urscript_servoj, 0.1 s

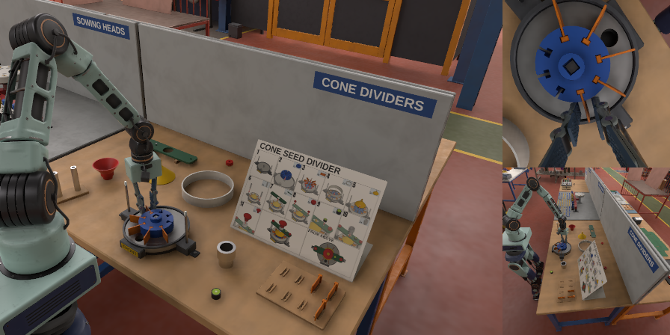R joints -44 43 -34 117 43 33 93, 439 114 908, 0 -1 -100, -92 40 0, 23. Torso joints 448. Base. Camera -275 -724 1714, 72 46 -52, 56 -83 5
servoj([-0.7757, 0.7491, -0.6006, 2.0490, 0.7577, 0.5801, 1.6161])
rq_move(212)
set_torso([0.448])
set_base([0.000, 0.000, 0.0000])

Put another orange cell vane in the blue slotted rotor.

servoj([-0.7958, 0.7206, -0.6298, 2.0530, 0.7308, 0.6068, 1.6351])
